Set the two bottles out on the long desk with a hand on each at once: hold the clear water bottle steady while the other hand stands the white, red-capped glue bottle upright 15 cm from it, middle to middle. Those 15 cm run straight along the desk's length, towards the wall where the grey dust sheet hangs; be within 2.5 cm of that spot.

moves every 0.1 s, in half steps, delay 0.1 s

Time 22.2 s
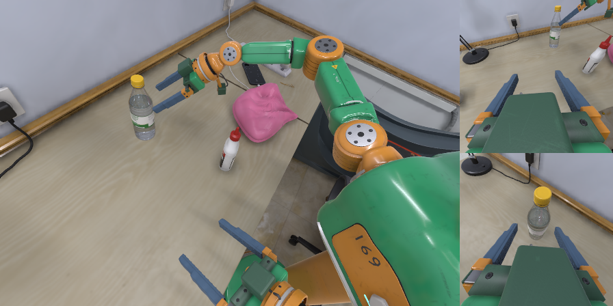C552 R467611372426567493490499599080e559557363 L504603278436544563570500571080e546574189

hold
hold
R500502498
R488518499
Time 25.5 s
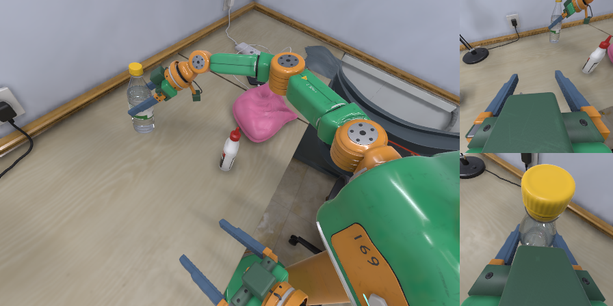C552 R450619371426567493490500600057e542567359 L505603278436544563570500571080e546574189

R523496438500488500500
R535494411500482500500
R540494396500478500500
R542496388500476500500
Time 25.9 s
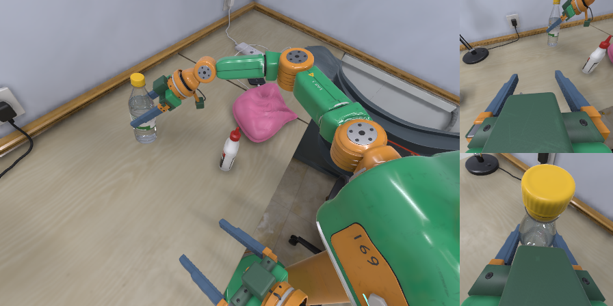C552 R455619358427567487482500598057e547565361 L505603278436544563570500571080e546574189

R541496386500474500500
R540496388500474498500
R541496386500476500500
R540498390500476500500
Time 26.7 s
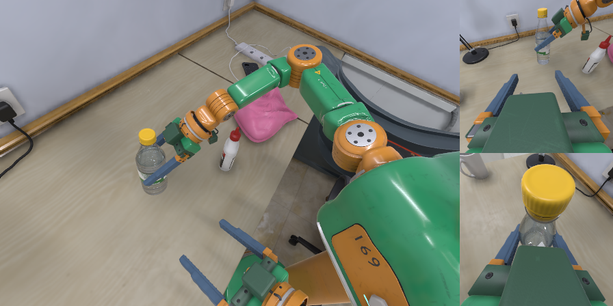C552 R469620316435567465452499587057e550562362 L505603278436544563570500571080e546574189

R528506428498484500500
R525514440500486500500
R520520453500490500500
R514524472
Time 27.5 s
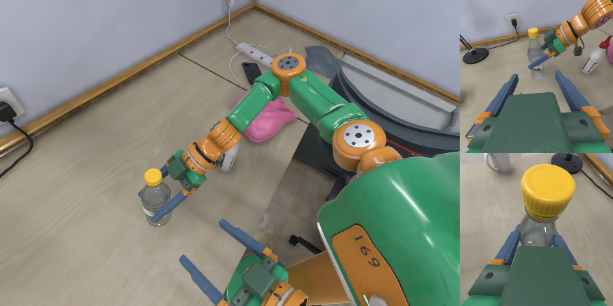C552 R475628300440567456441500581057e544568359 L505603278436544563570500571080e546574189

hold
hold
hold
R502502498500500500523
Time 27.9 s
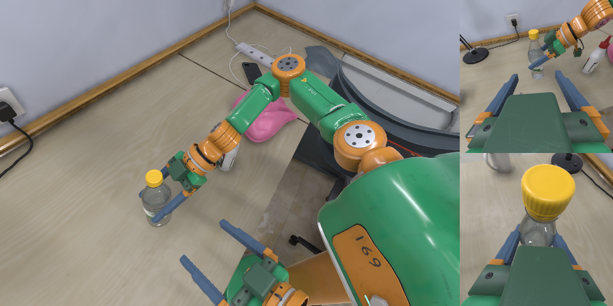C552 R475628300440567457441500581057e544568359 L505603278436544563570500571080e546574189

hold
hold
hold
R509492504
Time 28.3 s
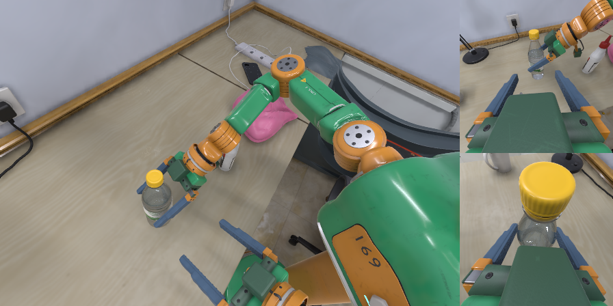C552 R475629300440567457441500581080e543568359 L505603278436544563570500571080e546574189

R524476513
R538458522
R551444531
R558436537500498500500
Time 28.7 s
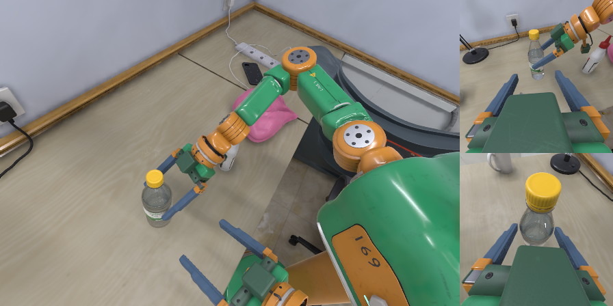C552 R481621304440567457442500581080e552561362 L505603278436544563570500571080e546574189

R559434539500496498500
R557442541501492496500e577426492
R549460541502486498500
R541476539502480500500
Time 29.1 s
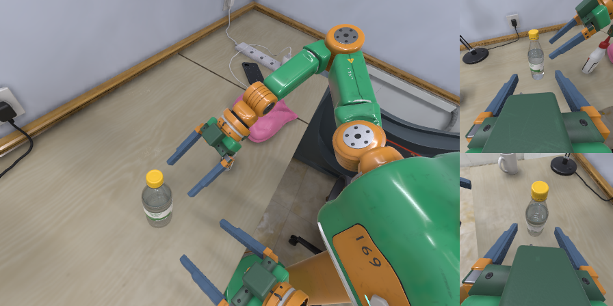C552 R492609314442568455438499578080e568548361 L505603278436544563570500571080e546574189

R539484539502478498500
R549488549502474498500
R562490564505468497500
R572492577505460497500 L497506505
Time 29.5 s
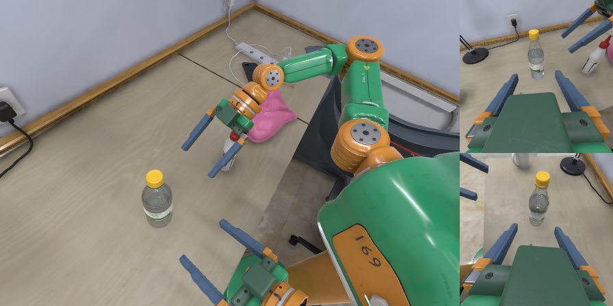C552 R500607323450570449427498569080e577552361 L505603278436544563570500571080e546574189

R572496583507458495500 L484516519e493530521
R572502587507460495500 L469528532e494556536
R567508588507460495500 L459538540e498570547
R561518587507460495500 L454542545e501568555
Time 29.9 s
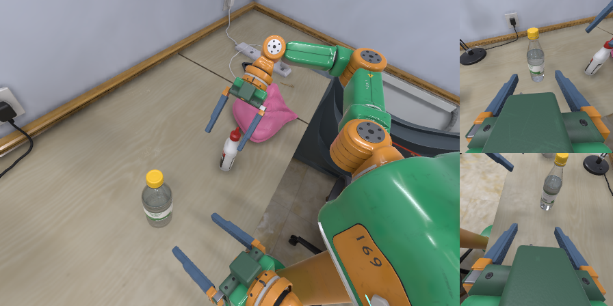C552 R514607341467573440411498546080e582557361 L500607283436544563570500571080e545579193

R554528585507464495500 L453542547e501560562
R540536572505470497500 L458538542e502546556
R524538552505478497500 L469530532500500502500e503530546
R512530531 L482518519e502518529
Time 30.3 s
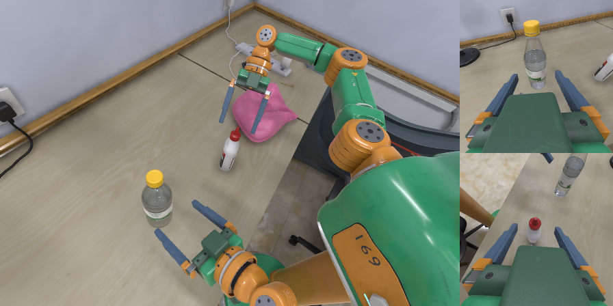C552 R524613357484575436403499524080e575560363 L490615292436544563570500571080e545591204

R505514513504496499500
R504504501
hold
hold
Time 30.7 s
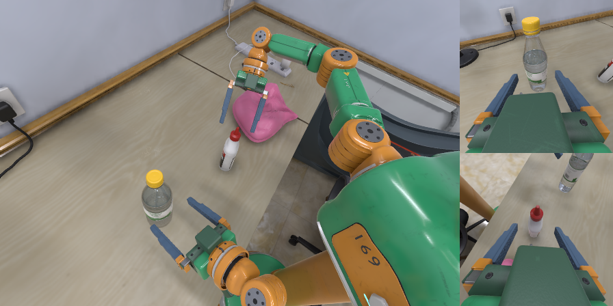C552 R525616359487577437402500521080e570561363 L488617293436544563570500571080e545593208

hold
hold
R500500500 L502500500
R500500500
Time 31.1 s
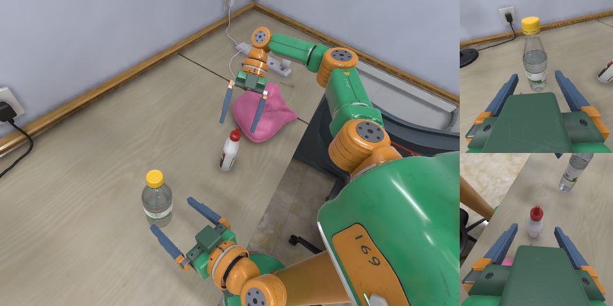C552 R524616360487577437402500521080e570561363 L488617294436544563570500571080e545593208

hold
hold
R501518486 L487506514
R500536471 L471516529
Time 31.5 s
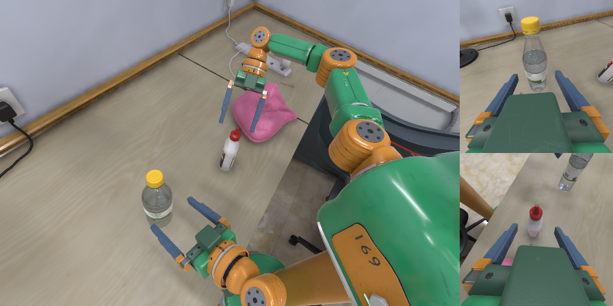C552 R524617359487577438402500521080e570561364 L487617295436544563570500571080e545593209

R496546462 L461524539
R494546460 L461526539
R495546458 L461526539
R496542462 L464524535
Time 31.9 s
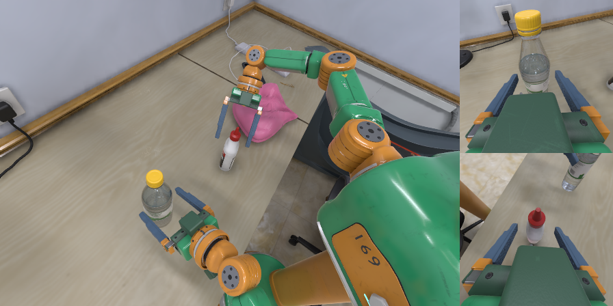C552 R523626352487577437402500521080e571562363 L480622302436544563570500571080e543593218

R496532469 L472518527
R498522479 L482512519
R501512488 L492506509
hold
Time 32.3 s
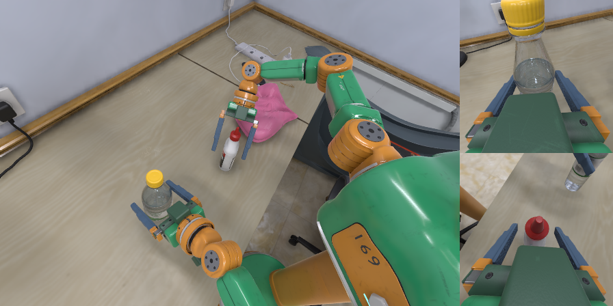C552 R522633347487577437402500521080e571564363 L474626308436544563570500571080e542591228

hold
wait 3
L505498497
hold
hold
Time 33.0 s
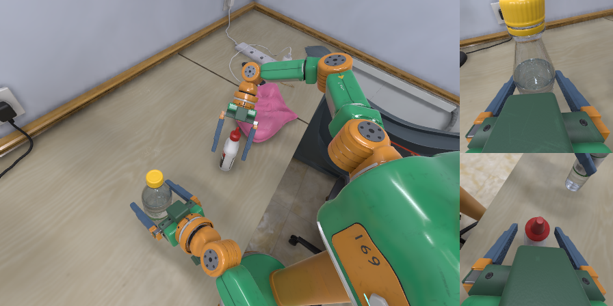C552 R522633347487577438402500521080e571564363 L474626308436544563570500571080e542590229

hold
R502498498500500500460 L502500498500500500476
R502498498500500500460
R502500498500500500463 L502498498
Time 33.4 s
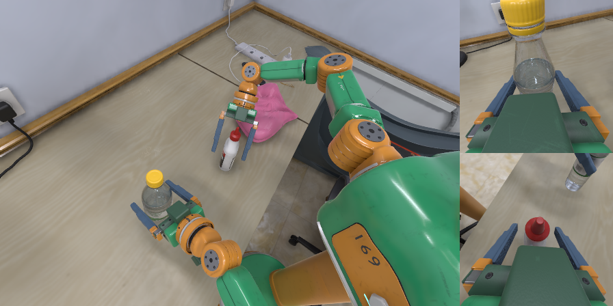C552 R522633347487577438402500521063e571564363 L474626308436544563570500571062e542590228

R502500498
hold
hold
R502496498500500500496
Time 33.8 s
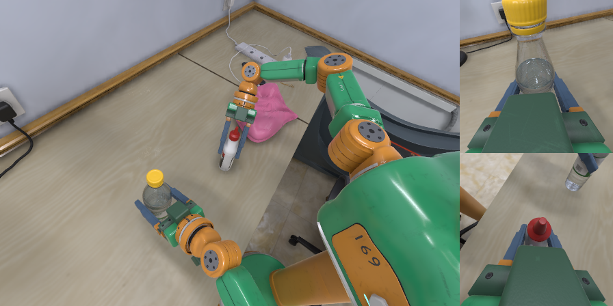C552 R522633347487577437402500521040e571564363 L474626308436544563570500571058e542590229

R502476498
R504454499
R505452497
R505464497
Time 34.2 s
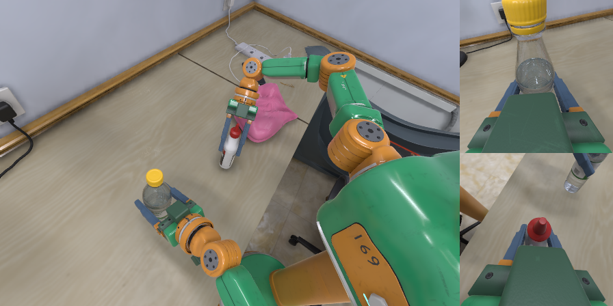C552 R522628347487577438402500521040e573563363 L474626308436544563570500571058e542590228

R502480498
hold
hold
hold
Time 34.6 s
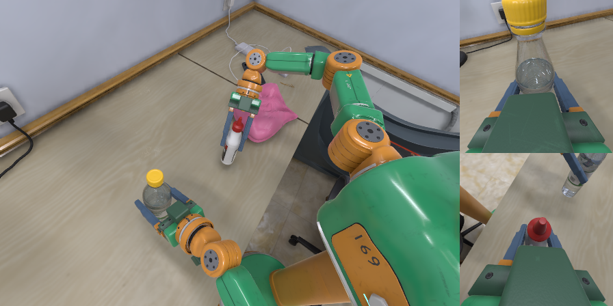C552 R522624347487577437402500521040e574562363 L474626308436544563570500571058e542590228

hold
hold
R503496497
hold
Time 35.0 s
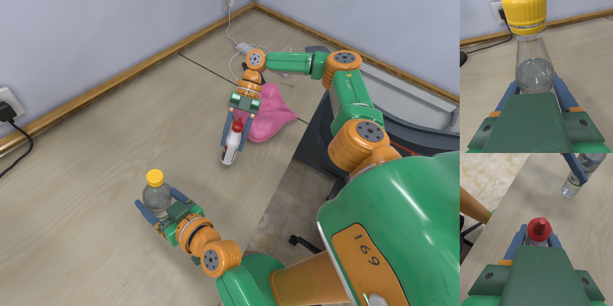C552 R522624347487577437402500521040e574562363 L474626308436544563570500571058e542590228

hold
hold
R481498484
R456498468
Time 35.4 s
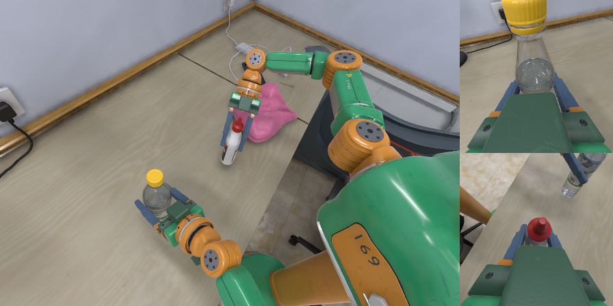C552 R522624346487577437402500521040e574561363 L474626308436544563570500571058e542590228

R436500456
R426500452
R426502452
R433508457
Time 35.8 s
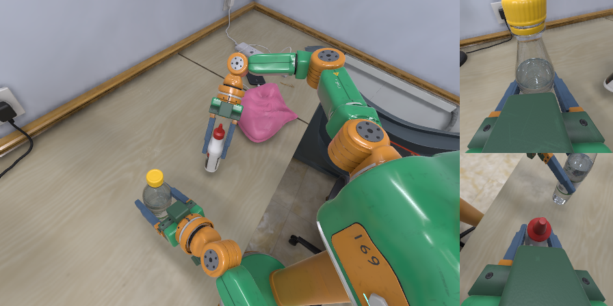C552 R508624338487577437402500520040e565563364 L474626308436544563570500571058e542590228

R448516466
R463524474
R481526486
R493526494
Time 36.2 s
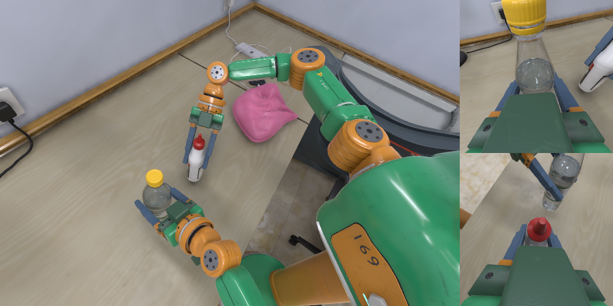C552 R497629331487577437402500520040e554564363 L474626308436544563570500571058e542590228

R502522498
R504516499
R504508499500500500500
hold
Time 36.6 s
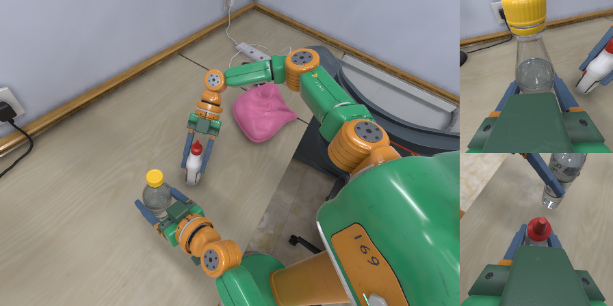C552 R497633331486577437402499521040e551565362 L474626308436544563570500571058e542590228

hold
R502504498500500498540
hold
R502502498500500500500
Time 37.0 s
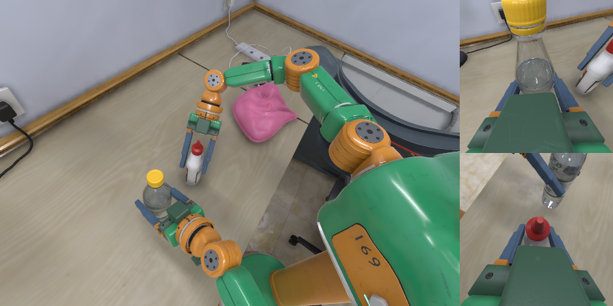C552 R497633331487577437402500521059e551565362 L474626308436544563570500571058e542590229

R502498498
hold
hold
hold
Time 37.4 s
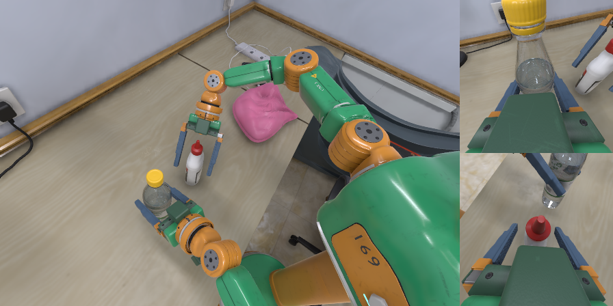C552 R497634331487577437402500521080e551565362 L474626308436544563570500571058e542590229

hold
R502500498500500500460
R502500498500500500460
R502498498500500500460
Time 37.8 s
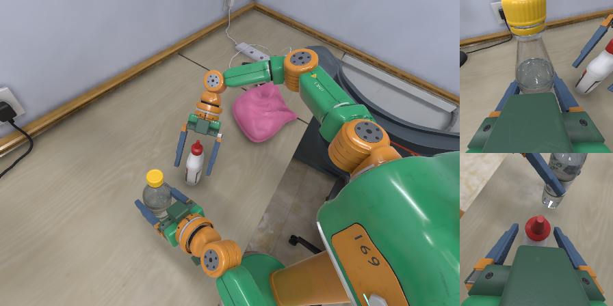C552 R497634331487577437402500521065e550565362 L474626308436544563570500571058e542590229

hold
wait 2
R502494498500500500496
R505474497
R504454499
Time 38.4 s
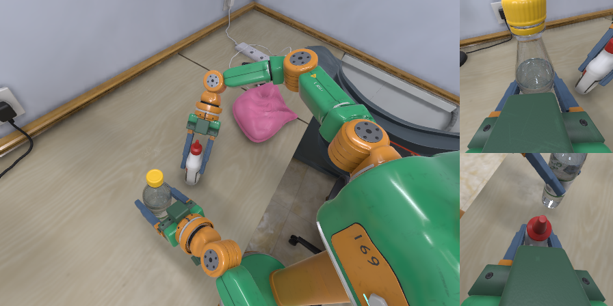C552 R497633331487577437402500521040e551565362 L474626308436544563570500571058e542590228

R504452499
R504464499
R504480499
R502492498
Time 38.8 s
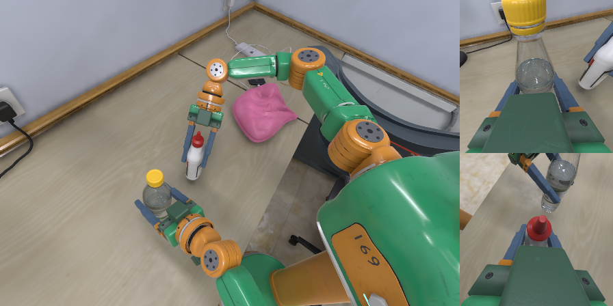C552 R497625331487577437402500521040e554564363 L474626308436544563570500571058e542590228

hold
R502498498502500500500
hold
hold
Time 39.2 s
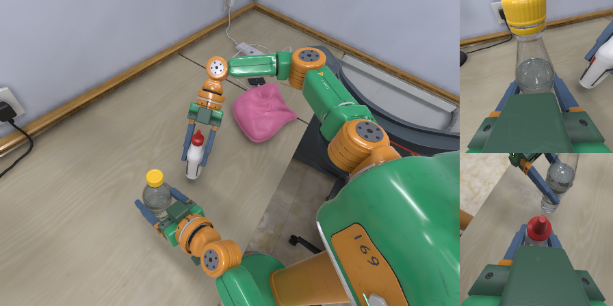C552 R497625331487577437402500521040e554564363 L474626308436544563570500571058e542590228

R496496507500510502500
R492498521500520502500
R487498532500530500500
R483498539500536500500
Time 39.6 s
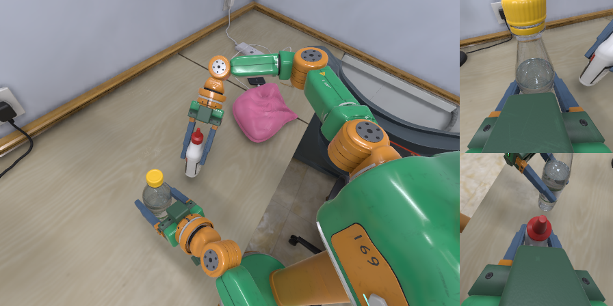C552 R496625333482577438404499527040e555564363 L474626308436544563570500571058e542590228

R483498541500538500500
R483498543500538500500
R482498545500540500500
R482498545500540500500
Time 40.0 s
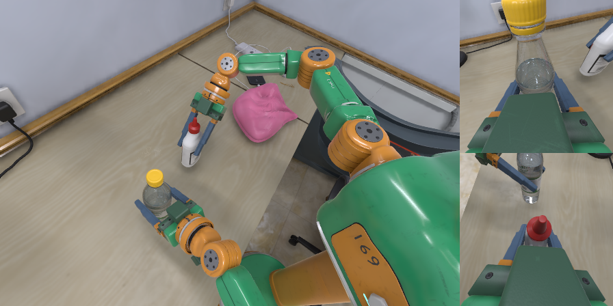C552 R491625344465576446416500554040e560563364 L474626308436544563570500571058e542590228

R485498544500538500500
R485498544500538498500
R484498546500540498500
R483498543500540500500
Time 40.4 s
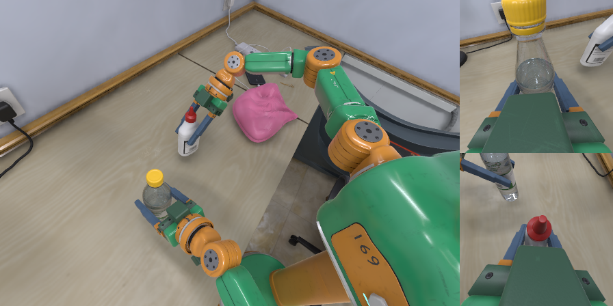C552 R488625352453576456432500573040e563562364 L474626308436544563570500571058e542590228

R485496544502538500500e508502502
R487496544502538500500
R484496546500540500500
R486500546500540500500
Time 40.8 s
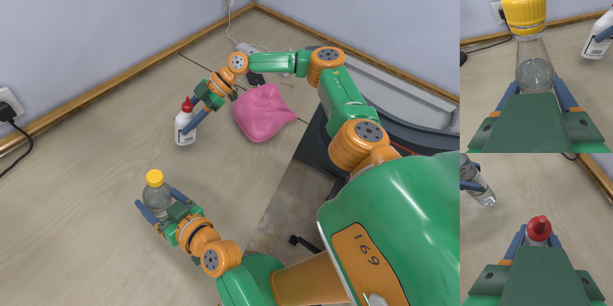C552 R484624362443577471455500589040e565562364 L474626308436544563570500571058e542590228

R486498546500538500500
R488498547500538500500
R488498547500540498500
R488498547500540498500
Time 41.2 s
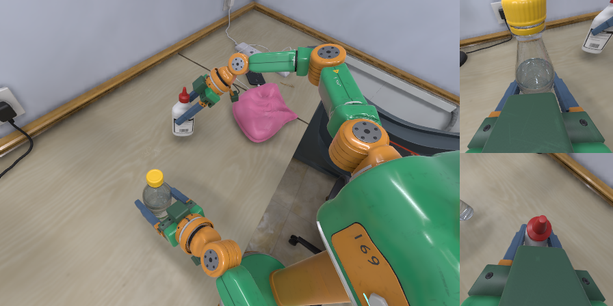C552 R480625373437577490484500599040e563559364 L474626308436544563570500571058e542590228

R488500547500540500500
R490500547502540500500
R490498547502540500500
R490498545500538500500
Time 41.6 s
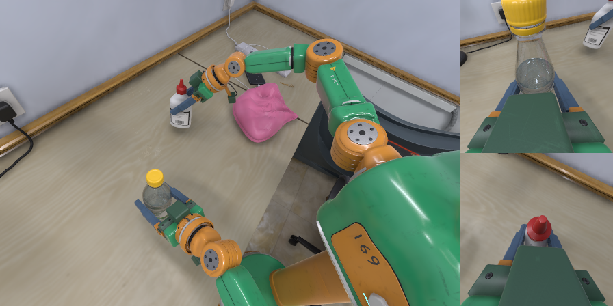C552 R477625382436577506510500600040e560558363 L474626308436544563570500571058e542590228

R490500545500540500500
R492500547502540500500
R492500545502540500500
R492502545500540500500
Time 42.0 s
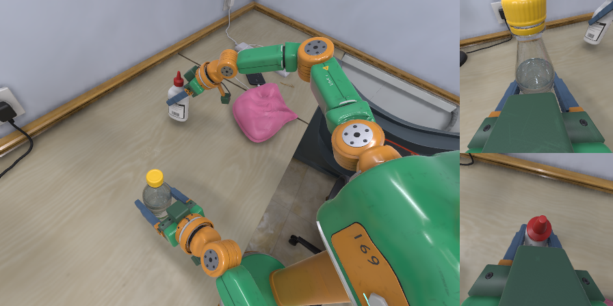C552 R475625392440577523536500593040e555558363 L474626308436544563570500571058e542590228

R492502545500540500500
R494506546500538500500
R495510542502536500500
R496516536502532500500
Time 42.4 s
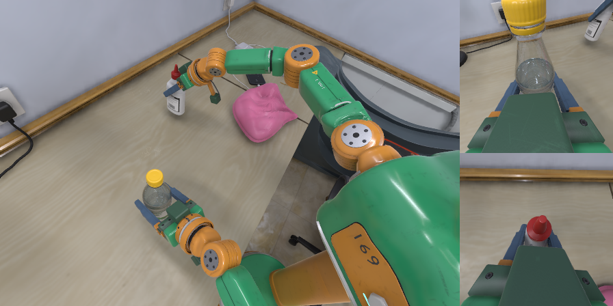C552 R472627402449577538560500580040e549563361 L474626308436544563570500571058e542590228

R500524520500520500500
R503526505500508500500
R505524497
R505518495
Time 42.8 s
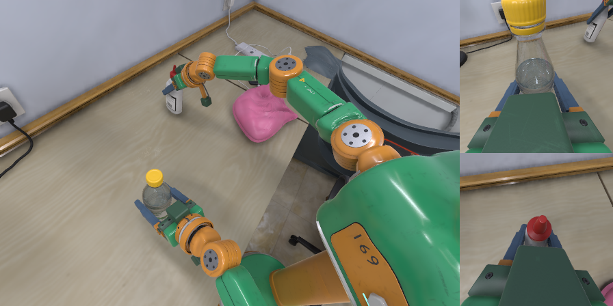C552 R471632408455576546572500570040e542569358 L474626308436544563570500571058e542590228

hold
hold
hold
R504510499498500498540
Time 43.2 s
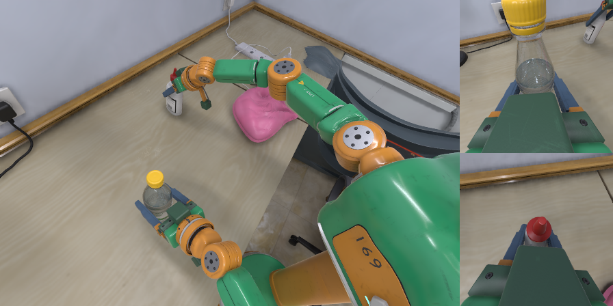C552 R471633407455576547572500570040e541570358 L474626307436544563570500571058e542590229

hold
R502506500500500500500
hold
hold
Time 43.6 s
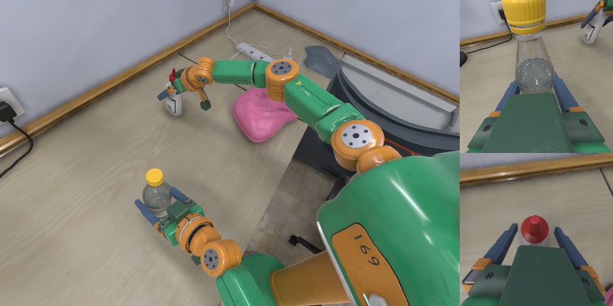C552 R471635408455577546572500569080e541571358 L474626308436544563570500571058e542590229

hold
hold
hold
hold
